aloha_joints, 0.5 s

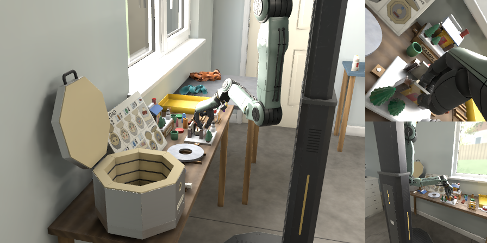R joints 56 -10 107 27 -66 -63, 385 -289 72, 4 -21 -98, 100 -2 4, 8, tips 19 42 148, 31 69 150, 9 70 150, -13 51 67. Torso joints 722. Base. Camera -12 1526 846, 25 -89 -38, -96 -27 1
[0.978, -0.173, 1.873, 0.479, -1.159, -1.092, 0.07, 0.019, 0.042, 0.148, 0.031, 0.069, 0.150, 0.009, 0.070, 0.150, -0.013, 0.051, 0.067, 0.722, 0.000, 0.000, 0.000]

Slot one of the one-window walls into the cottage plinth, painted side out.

[0.979, -0.173, 1.910, 0.472, -1.193, -1.073, 0.12, 0.019, 0.039, 0.149, 0.031, 0.072, 0.150, 0.009, 0.073, 0.150, -0.013, 0.048, 0.077, 0.722, 0.000, 0.000, 0.000]
